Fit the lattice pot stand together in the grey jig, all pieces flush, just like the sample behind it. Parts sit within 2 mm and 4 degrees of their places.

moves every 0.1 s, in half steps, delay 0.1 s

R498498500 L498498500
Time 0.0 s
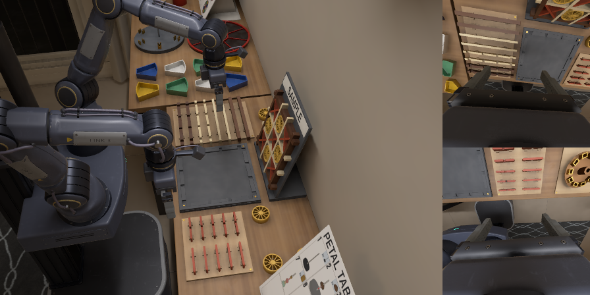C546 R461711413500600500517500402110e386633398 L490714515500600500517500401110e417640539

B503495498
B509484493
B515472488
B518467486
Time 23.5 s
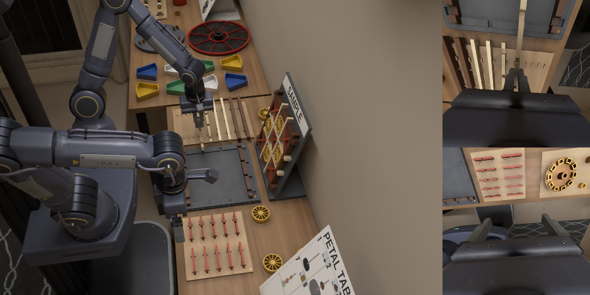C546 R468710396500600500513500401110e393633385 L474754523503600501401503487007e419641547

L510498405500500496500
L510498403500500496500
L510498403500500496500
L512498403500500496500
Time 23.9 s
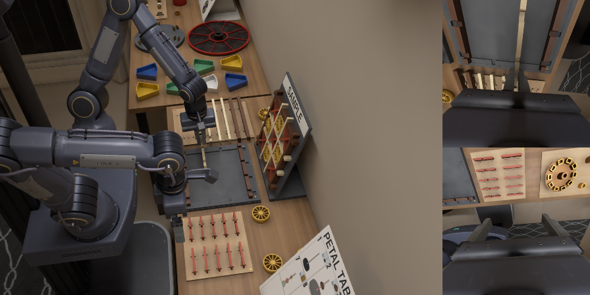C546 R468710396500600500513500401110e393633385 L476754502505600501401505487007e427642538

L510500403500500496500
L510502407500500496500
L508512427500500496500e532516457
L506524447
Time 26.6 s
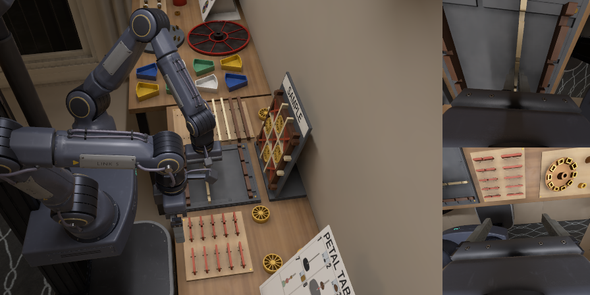C546 R468710396500600500513500401110e393633385 L480764477500600500401500487007e445651522

hold
hold
hold
hold
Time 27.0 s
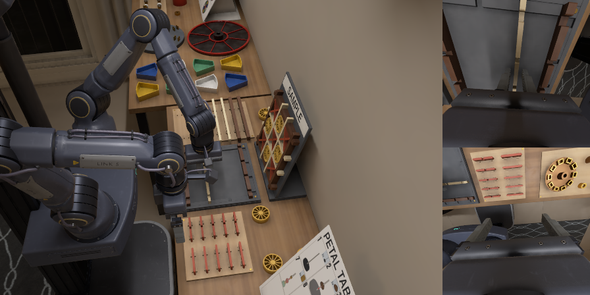C546 R468711396500600500513500401110e393633385 L480764477500600500401500487024e445651522

L500488502
L500468502
L499454516
L499452540
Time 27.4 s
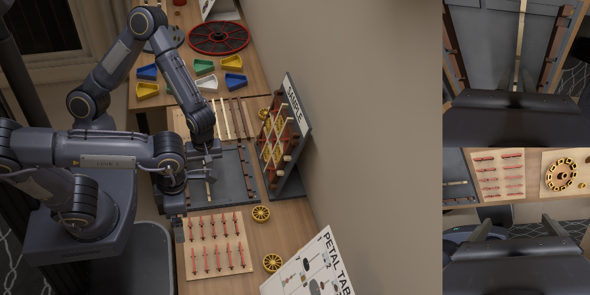C546 R468711396500600500513500401110e393633385 L480760477500600500401500487024e443650523

L498466568
L498486591
L499500602
L499506604
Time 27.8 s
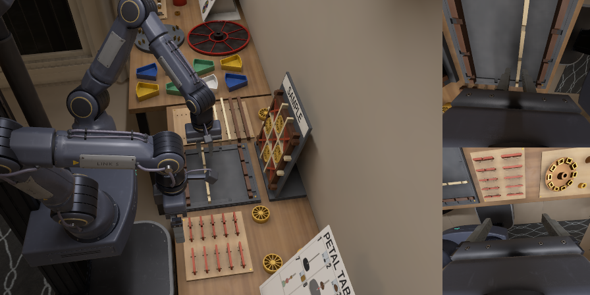C546 R468710396500600500513500401110e393633385 L480754493500600500401500487024e435646532

L499506606
L499504604
L501504604
L499504606
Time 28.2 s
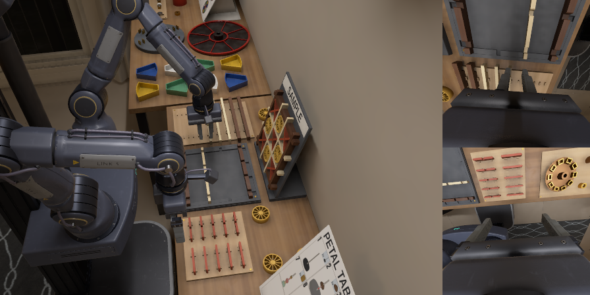C546 R468710396500600500513500401110e393633385 L480755516500600500401500487024e429645543

L500504598
L500504594
L499504578
L499502556
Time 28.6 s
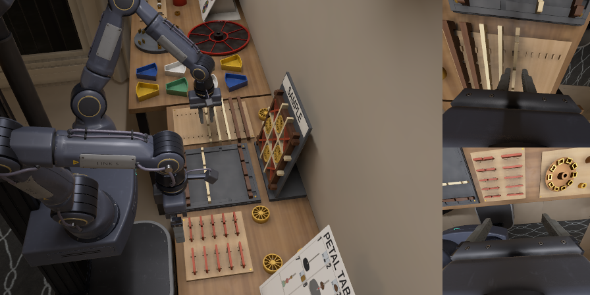C546 R468710396500600500513500401110e393633385 L480757537500600500401500487024e423646551

L499500532
L499498512
L498498502
hold
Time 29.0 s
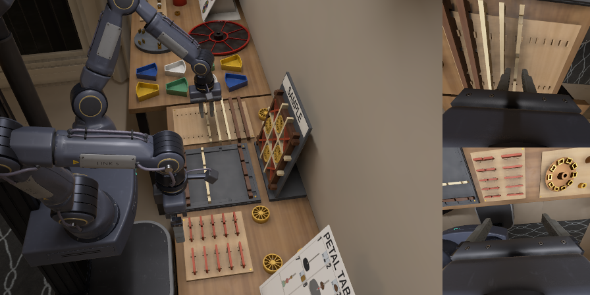C546 R468710396500600500513500401110e393633385 L480757543500600500401500487024e421646554

hold
L500512500
L500524500
L498530500
L498526498
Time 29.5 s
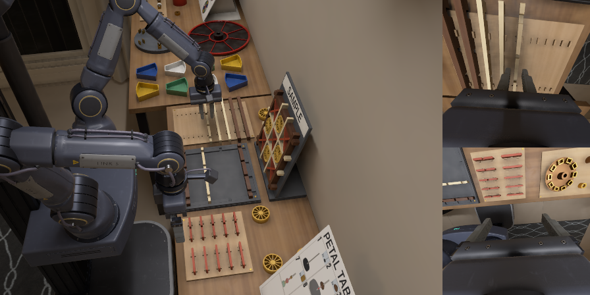C546 R468710396500600500513500401110e393633385 L480759543500600500401500487024e423647554

L498518498
L498510500
hold
L498500500
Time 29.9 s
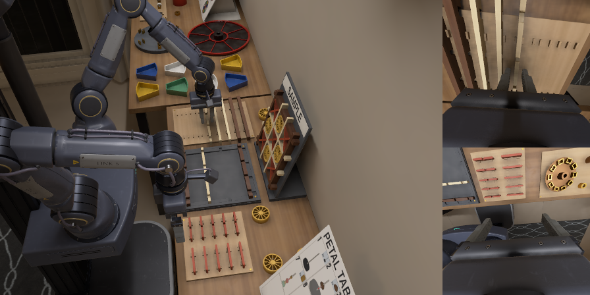C546 R468710396500600500513500401110e393633385 L480764543500600500401500487024e426649555

L498500500500500500476
hold
L500498500
hold
hold
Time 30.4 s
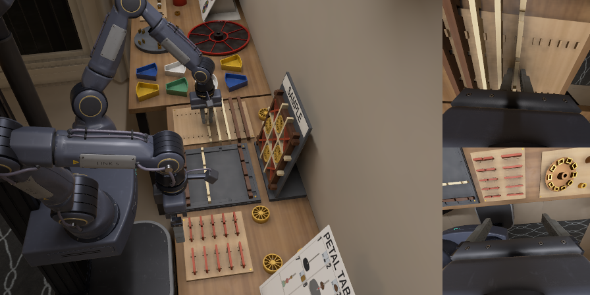C546 R468710396500600500513500401110e393633385 L480764543500600500401500487009e426649555

hold
L498496498
L498478498
L499460494
L506454473500500498500
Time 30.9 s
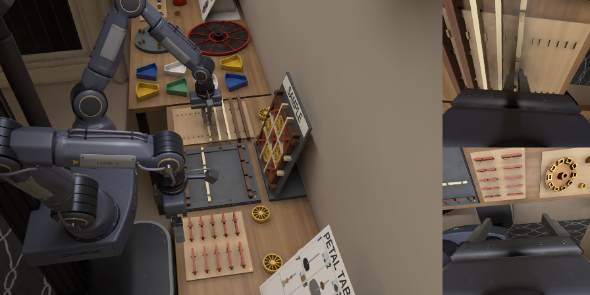C546 R468710396500600500513500401110e393633385 L480762543500600500401500487007e425649554

L512458447
L516474424502500498500
L521490412502500496500
L522500406
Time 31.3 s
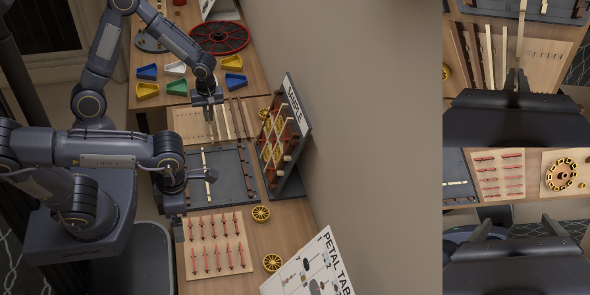C546 R468710396500600500513500401110e393633385 L482754533501600501401501487007e424645550

L522500404500500496500
L522498404499502494500
L520498404
L522498402500500496500
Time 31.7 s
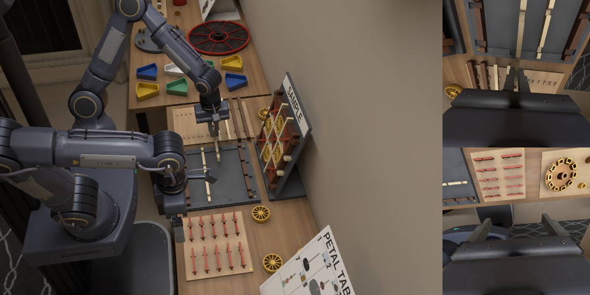C546 R468710396500600500513500401110e393633385 L488754512504600501401504487007e432646541

L522498404500498496500
L520498406500500496500
L520502410500500496500
L516512428500500496500
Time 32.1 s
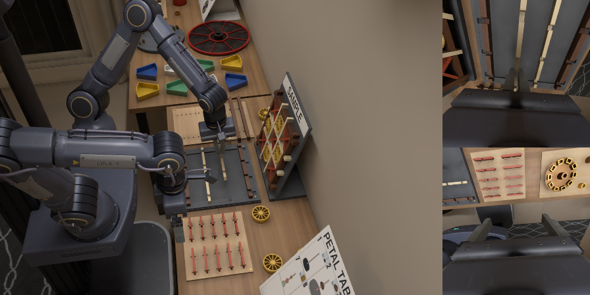C546 R468710396500600500513500401110e393633385 L493754491507600501401507487007e440649530

L512524449
L506528473
L501528492
L498518500
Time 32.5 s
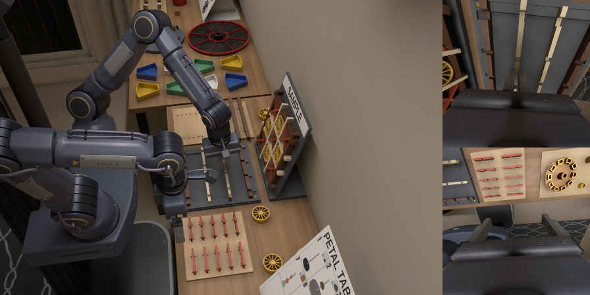C546 R468711396500600500513500401110e393633385 L496759479508600502401508487007e446653521

L496504502500500498500
hold
hold
L500504502
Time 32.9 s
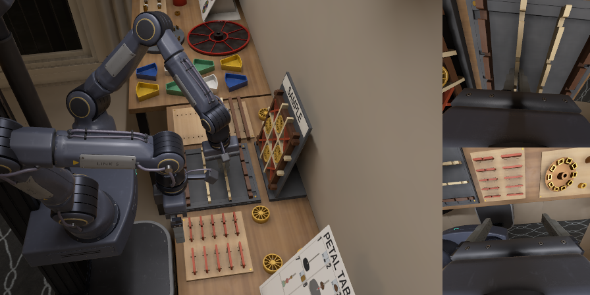C546 R468710396500600500513500401110e393633385 L496761479509600502401509487007e447653521

L498508502
L496508502
L494504501
L494502501
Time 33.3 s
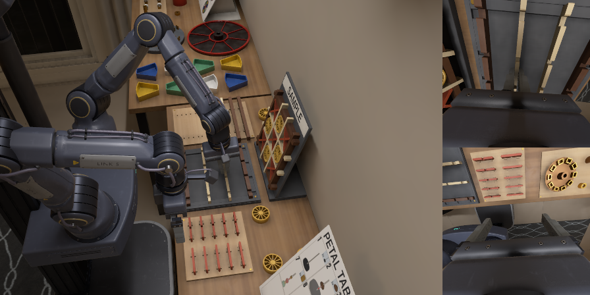C546 R468711396500600500513500401110e393633385 L496762479509600502401509487007e447654521

L494504501500500502500
L496504500499500506500
L498504500497500510500
L498504502497500512500
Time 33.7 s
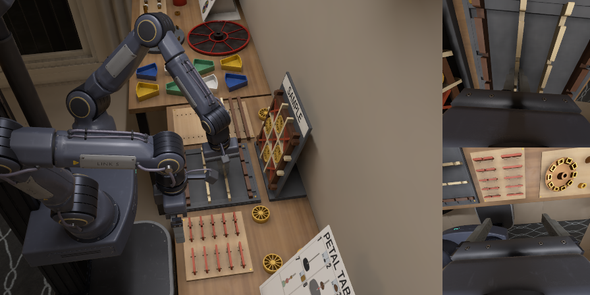C546 R468711396500600500513500401110e393633385 L495763479508600501401508487007e448654521

L500504502499500512500
hold
hold
hold
